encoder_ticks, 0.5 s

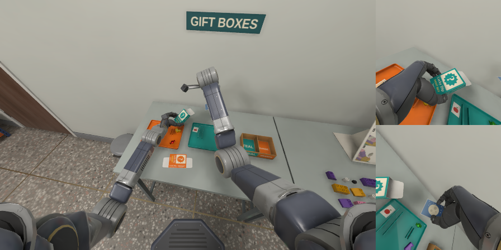R joints -16 58 -1 61 -24 -87 11, 669 -120 189, -3 -27 -96, 100 -8 0, 19, tips 15 23 125, 15 71 125, 6 43 68, -10 41 60, -21 40 55. L joints 20 23 -40 76 14 -27 70, 650 53 79, 44 -74 -50, -87 -50 -2, 53, tips 15 -12 125, 23 -80 126, 6 -80 125, -10 -43 56, -22 -41 51. Torso joints 590. Base. Head 0 49. Camera 113 1 649, 66 0 -75, 0 -100 0
1869,2706,2036,2741,1778,1058,2168,19,15,23,125,15,71,125,6,43,68,-10,41,60,-21,40,55,2274,2312,1595,2914,2210,1741,2844,53,15,-12,125,23,-80,126,6,-80,125,-10,-43,56,-22,-41,51,590,0,0,2048,2049,2601

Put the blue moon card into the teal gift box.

1845,2732,2013,2654,1932,1201,1920,4,15,26,124,16,68,125,6,43,69,-10,41,61,-21,40,55,2274,2312,1595,2915,2211,1741,2844,38,16,-23,124,24,-77,125,6,-73,124,-10,-44,55,-21,-41,52,590,0,0,2048,2050,2602
